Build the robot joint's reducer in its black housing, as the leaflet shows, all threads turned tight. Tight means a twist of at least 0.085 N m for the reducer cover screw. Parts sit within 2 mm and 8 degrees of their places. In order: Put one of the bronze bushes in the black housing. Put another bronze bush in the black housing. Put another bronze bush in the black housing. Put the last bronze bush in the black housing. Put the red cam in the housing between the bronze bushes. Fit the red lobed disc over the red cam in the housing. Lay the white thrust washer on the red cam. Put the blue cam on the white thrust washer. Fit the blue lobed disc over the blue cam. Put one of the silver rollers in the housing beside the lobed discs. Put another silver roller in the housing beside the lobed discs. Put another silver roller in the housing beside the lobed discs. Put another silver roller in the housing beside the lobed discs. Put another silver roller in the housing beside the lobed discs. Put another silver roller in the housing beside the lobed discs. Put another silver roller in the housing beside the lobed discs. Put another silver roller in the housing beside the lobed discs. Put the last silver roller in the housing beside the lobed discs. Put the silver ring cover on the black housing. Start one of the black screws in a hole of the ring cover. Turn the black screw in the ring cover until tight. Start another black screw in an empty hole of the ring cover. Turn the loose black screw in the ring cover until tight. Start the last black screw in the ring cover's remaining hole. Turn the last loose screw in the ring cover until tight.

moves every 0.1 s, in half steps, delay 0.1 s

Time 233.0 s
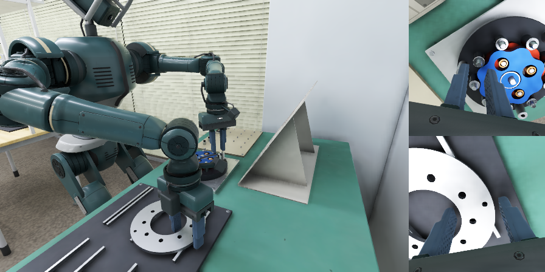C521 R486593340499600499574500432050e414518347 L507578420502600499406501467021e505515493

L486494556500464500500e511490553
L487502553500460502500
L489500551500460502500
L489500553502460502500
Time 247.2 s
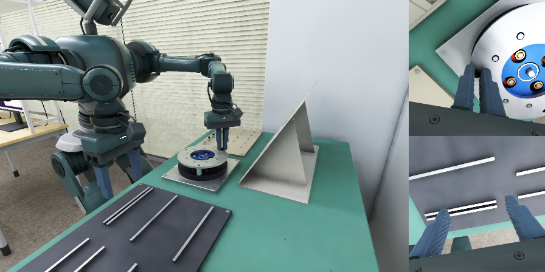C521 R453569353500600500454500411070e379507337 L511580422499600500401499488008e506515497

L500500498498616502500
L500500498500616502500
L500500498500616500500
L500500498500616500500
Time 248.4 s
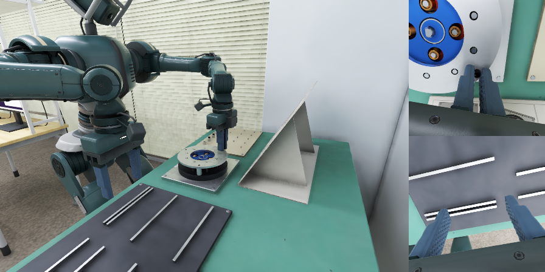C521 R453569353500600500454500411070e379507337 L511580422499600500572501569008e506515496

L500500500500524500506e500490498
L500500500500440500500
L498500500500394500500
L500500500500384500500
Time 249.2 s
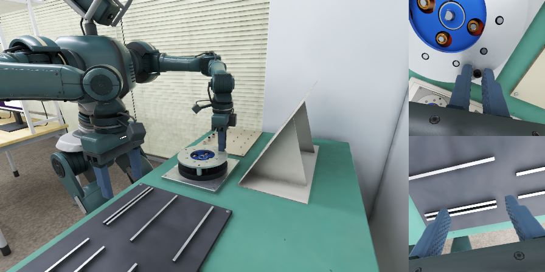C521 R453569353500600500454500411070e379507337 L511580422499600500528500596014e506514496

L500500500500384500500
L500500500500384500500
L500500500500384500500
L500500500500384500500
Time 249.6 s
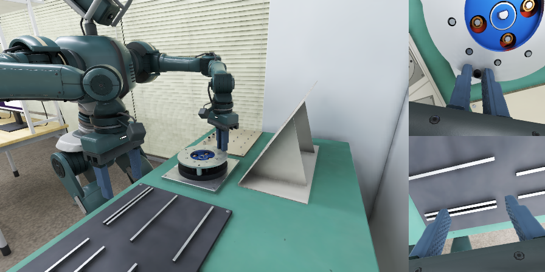C521 R453569353500600500454500411070e379507337 L511580422499600500439500580014e506514497

L500500500500386500500
L500500500502386500500
L500500500502384500500
L500500500500384498500
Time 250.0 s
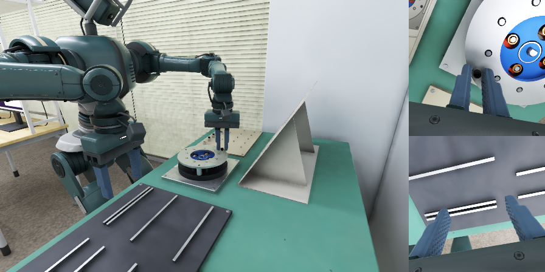C521 R453569353500600500454500411070e379507337 L511580422499600500400499509014e506515497

L500500500500384498500
L500500500500384500500e500494498
L500500500500384500500
L500500500500382500500
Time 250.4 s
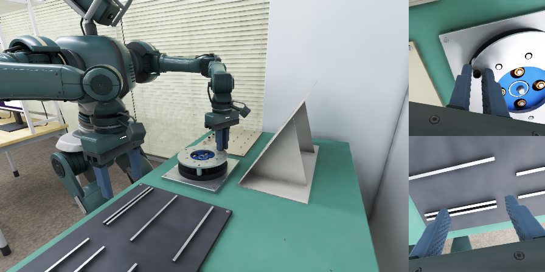C521 R453569353500600500454500411070e379507337 L511580422499600500426499433014e506515497

L500500500500384500500
L500500500500384500500
L500500500500386500500
L500500500502386500500
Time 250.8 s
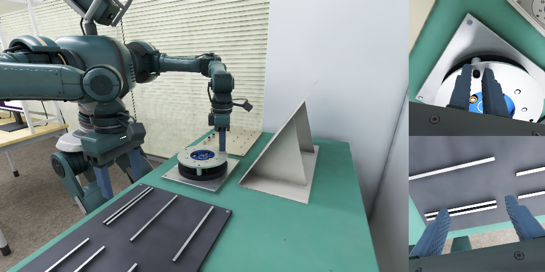C521 R453569353500600500454500411070e379507337 L511580422499600499501499400014e506515497

L500500500502384500500
L500500500500384500500
L500500500500384500500
L500500500500392500500
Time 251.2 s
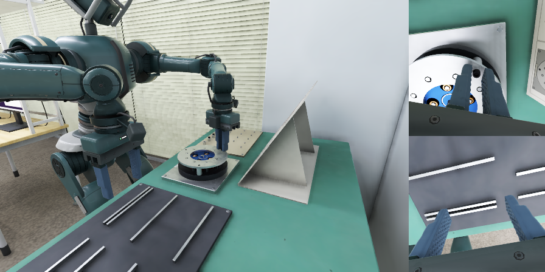C521 R453569353500600500454500411070e379507337 L511580422499600500574500433014e506516497

L498500500500430500500
hold
L500500500500496500500
hold
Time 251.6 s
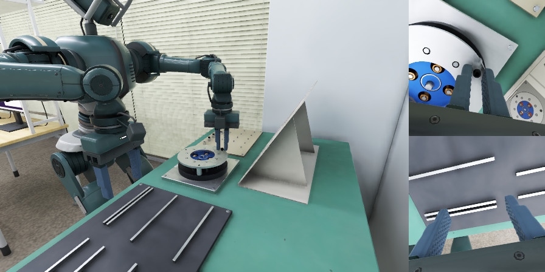C521 R453569353500600500454500411070e379507337 L511580422499600500598501478014e506516497

L500502500500508500485
L500502500500546500500
L500500500500588500500
L500500500500612500500
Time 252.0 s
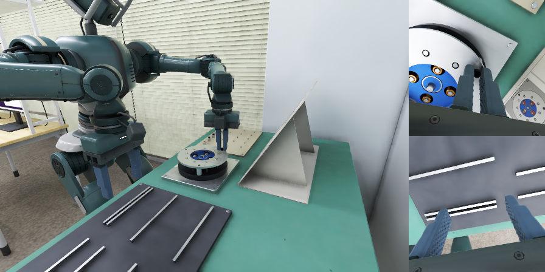C521 R453569353500600500454500411070e379507337 L511580422499600500594500466009e506516497

L500500500500616500500
L502500500500616500500
L502500500500616500500
L502500500500616500500
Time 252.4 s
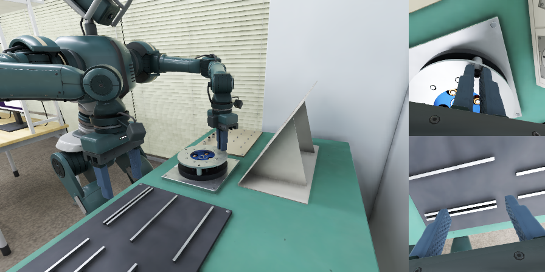C521 R453569353500600500454500411070e379507337 L510580422499600500540500409008e506516497

L502500500500616500500
L502500498500616500500
L502500498498616500500
L502500498498616500500e500494498
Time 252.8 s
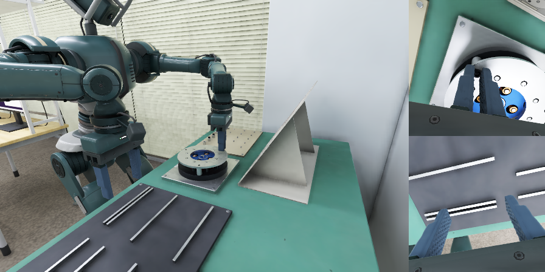C521 R453569353500600500454500411070e379507337 L510580422499600500459500409008e506516497

L502500498498616500500
L500500498500616500500
L500500498500614500500
L500500498498616500500
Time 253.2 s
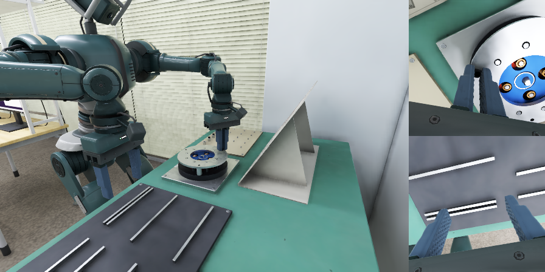C521 R453569353500600500454500411070e379506337 L511580422499600500405499469008e506515497

L500500498498616502500
L500500498500618502500
L500500498500616500500
L500500498500616500500
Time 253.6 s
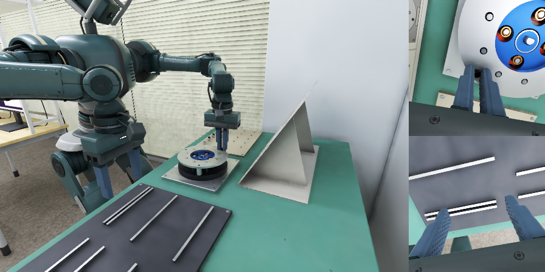C521 R453569353500600500454500411070e379506337 L511580422499600500413499549008e506515497

L500500498500614500500
L500500498498616500500
L500500498498616502500
L500500500500618502500
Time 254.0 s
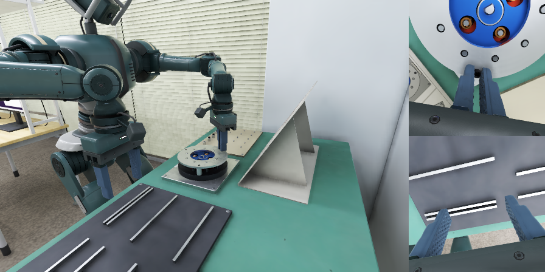C521 R453569353500600500454500411070e379506337 L511580422500600500477500597008e506515496

L500500500500616500500
L500500500500616500500
L500500500500616500500
L500500500500616500500
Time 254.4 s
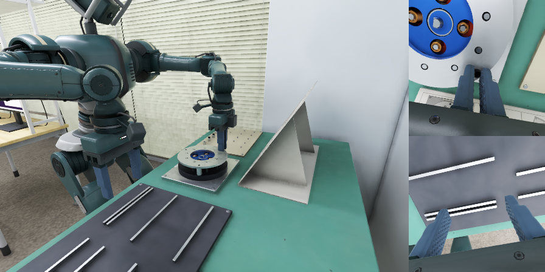C521 R453569353500600500454500411070e379506337 L511580422499600500557501582008e506514496

L500500500500600500510
L500500500500524500506
L500500500500440500500
L500500500500394500500
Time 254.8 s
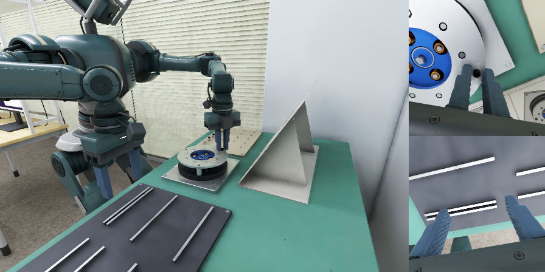C521 R453569353500600500454500411070e379506337 L511580422500600500593500537014e506514496

L500500500500384500500e500498498
L500500500500384500500
L500500500500386500500
L500500500500384500500
